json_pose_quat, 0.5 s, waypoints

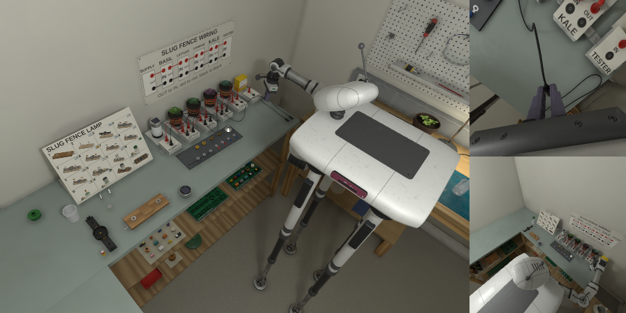R 683 -323 989, 5 8 -100, 81 -58 -1, 10. Base. Camera -95 968 2166, 39 -53 -76, -74 -67 9
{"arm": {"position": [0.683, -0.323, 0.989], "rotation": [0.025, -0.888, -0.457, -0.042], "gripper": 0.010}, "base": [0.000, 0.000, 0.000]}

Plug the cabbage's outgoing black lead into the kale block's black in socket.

{"arm": {"position": [0.767, -0.287, 1.013], "rotation": [0.067, -0.936, -0.245, -0.242], "gripper": 0.000}}
